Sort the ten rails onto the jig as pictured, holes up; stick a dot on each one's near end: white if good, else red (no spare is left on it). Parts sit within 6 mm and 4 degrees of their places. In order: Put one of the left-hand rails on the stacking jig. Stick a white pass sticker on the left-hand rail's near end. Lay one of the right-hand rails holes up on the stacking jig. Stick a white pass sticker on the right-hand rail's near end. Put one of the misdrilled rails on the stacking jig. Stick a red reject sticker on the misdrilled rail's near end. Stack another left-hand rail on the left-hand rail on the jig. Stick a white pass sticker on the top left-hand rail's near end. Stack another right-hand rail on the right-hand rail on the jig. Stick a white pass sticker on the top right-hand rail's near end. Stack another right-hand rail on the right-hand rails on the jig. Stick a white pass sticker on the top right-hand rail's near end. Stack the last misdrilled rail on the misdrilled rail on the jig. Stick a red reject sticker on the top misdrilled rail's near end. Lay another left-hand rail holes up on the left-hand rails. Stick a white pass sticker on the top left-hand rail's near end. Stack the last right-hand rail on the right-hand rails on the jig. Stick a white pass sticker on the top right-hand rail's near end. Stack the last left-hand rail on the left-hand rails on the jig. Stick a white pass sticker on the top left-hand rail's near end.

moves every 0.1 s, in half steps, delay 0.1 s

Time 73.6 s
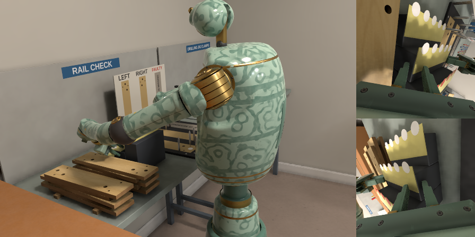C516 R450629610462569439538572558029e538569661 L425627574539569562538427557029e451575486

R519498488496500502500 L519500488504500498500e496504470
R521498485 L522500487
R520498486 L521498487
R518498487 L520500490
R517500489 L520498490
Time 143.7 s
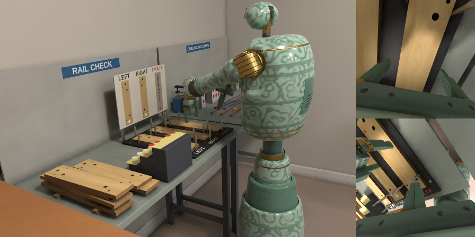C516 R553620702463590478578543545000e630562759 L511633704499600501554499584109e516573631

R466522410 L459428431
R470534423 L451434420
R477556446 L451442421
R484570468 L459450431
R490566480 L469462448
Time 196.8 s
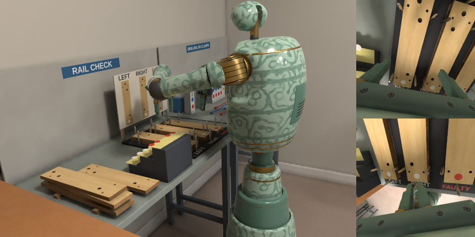C516 R525612663485593466539537584012e593574720 L474608647500600501554499584109e475561574

B500502501
B502507502
B504515504
B506524507
B507532510
B508539512
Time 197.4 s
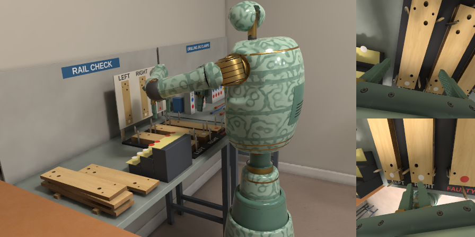C516 R520612658485593465538538584012e587574716 L469608641500600501553499585109e470561568

B510545513
B512551515
B513556517
B513560518
B514564519
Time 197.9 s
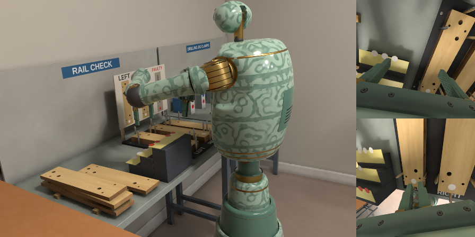C516 R498612635487593465533538586012e562574697 L448608616500600501549499587109e453561543

B514566520
B514567520
B515569521
B515568521
B515566520
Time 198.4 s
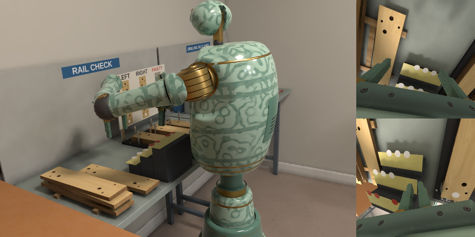C516 R469612601490593464527537589012e528574668 L421608578500600501542499591109e432561506

B514564519
B513560518
B512555517
B511550515
B510545513
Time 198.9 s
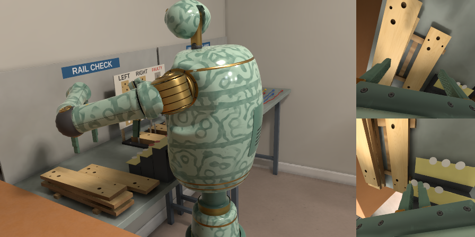C516 R444612567493593463520537591012e499574638 L398608540500600501535499594109e414561469

B509538511
B507530509
B505522507
B503515505
hold
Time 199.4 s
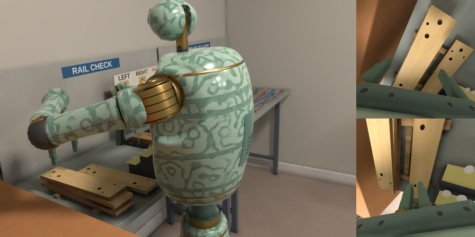C516 R431612547494593463517537591012e483574621 L386609519500600501531499595109e406561448

hold
hold
hold
hold
R503498514498492501508 L508504507500502500500
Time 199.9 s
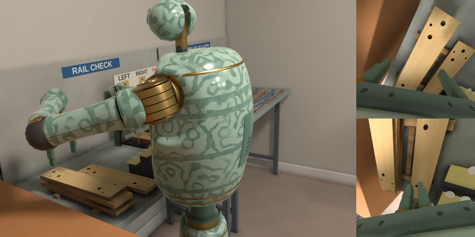C516 R431612546494593463516538591012e482574619 L386608518500600501531499595109e405561447

R507496537494484501500 L521508519500504500500
R514494558491476500500 L530512528500506500500
R517492574489470501500 L534516532500506500500
R518490589487462500500 L539520538500508500500
R521490604486456498500 L545522545500510500500
